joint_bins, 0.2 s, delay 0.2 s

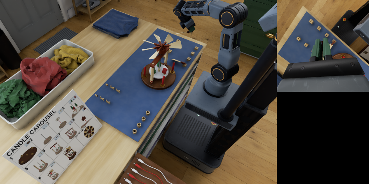R joints 20 9 107 -31 81 120, 365 -213 289, -39 -39 -83, -75 66 5, 7. Torso joints 474. Base. Camera 66 910 1083, 32 -50 -81, -84 -54 0

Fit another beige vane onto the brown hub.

120 116 132 124 122 107 0 128 128 128 128
